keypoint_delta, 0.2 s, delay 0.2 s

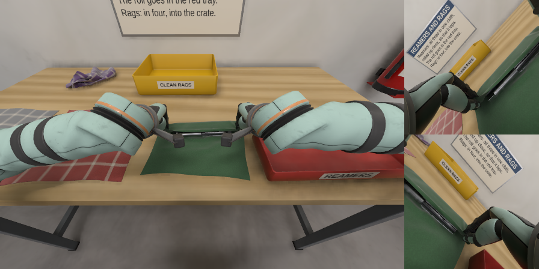R 105 274 304, 0 95 31, 0 -31 95, 0, tips 12 33 105, 18 41 105, 3 39 105. L -104 274 301, 0 95 31, 0 31 -95, 0, tips 11 -32 105, 18 -39 104, 3 -38 106. Base. Head 0 22. Camera 306, 0 70 71, 100 0 0

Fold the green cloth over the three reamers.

R501506492t504530485i497481489m501492495 L500506491500500500500500500t505471485i497518490m501510494 B500500500 E500500
